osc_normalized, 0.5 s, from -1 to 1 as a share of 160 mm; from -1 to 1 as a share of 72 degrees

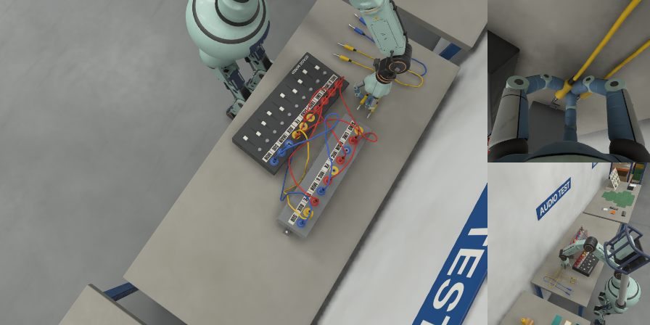R 538 -24 867, 0 -21 -98, 100 -1 0, 8, tips 0 -16 132, 7 8 129, -5 8 130. Base. Camera 433 -694 2143, -11 17 -98, 84 54 0

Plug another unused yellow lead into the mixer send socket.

[-0.288, 0.076, 0.769, 0.161, 0.011, -0.020, 1.00, 0.000, 0.000, 0.000, 0.006, -0.009, -0.006, -0.013, -0.010, 0.003, 0.000, 0.000, 0.000]
